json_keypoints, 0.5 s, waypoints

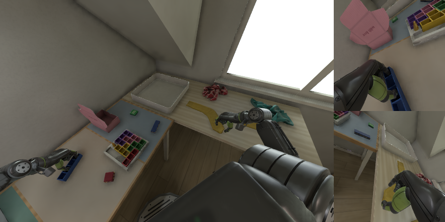R 282 -522 866, 0 -1 -100, 99 12 0, 29, tips 14 16 124, 15 77 125, 7 43 74, -10 40 66, -22 39 60. L 537 311 786, -1 1 -100, -81 59 1, 30, tips 15 -16 124, 15 -78 125, 6 -44 74, -10 -40 66, -21 -39 59. Base. Camera 92 -39 1423, 61 -34 -72, -48 -88 0
{"right": {"points": [281.8, -521.0, 986.0, 257.7, -525.2, 865.9, 306.5, -519.4, 866.0], "thumb": [14.4, 16.1, 124.0], "index": [14.7, 77.1, 125.2], "middle": [6.5, 43.3, 73.8], "ring": [-9.7, 40.2, 65.9], "little": [-21.7, 39.0, 59.6]}, "left": {"points": [538.8, 310.3, 905.9, 517.4, 325.9, 786.2, 557.6, 296.3, 785.6], "thumb": [15.2, -15.9, 124.4], "index": [15.4, -78.0, 125.0], "middle": [6.4, -43.8, 74.0], "ring": [-10.1, -39.9, 65.8], "little": [-21.3, -39.4, 59.4]}, "base": [0.0, 0.0, 0.000]}

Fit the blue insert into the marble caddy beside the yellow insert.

{"right": {"points": [281.7, -521.2, 985.9, 257.4, -525.3, 865.9, 306.6, -519.5, 865.9], "thumb": [14.4, 15.8, 124.0], "index": [14.7, 76.7, 125.2], "middle": [6.6, 43.3, 73.9], "little": [-21.5, 39.1, 59.3]}, "left": {"points": [538.7, 310.5, 901.2, 520.0, 324.2, 781.5, 555.0, 298.5, 780.9], "thumb": [15.2, -20.9, 124.4], "index": [15.4, -74.0, 125.0], "middle": [5.7, -43.3, 73.9], "ring": [-10.2, -39.8, 65.8], "little": [-21.0, -39.5, 59.4]}, "base": [-0.1, -0.1, 0.000]}
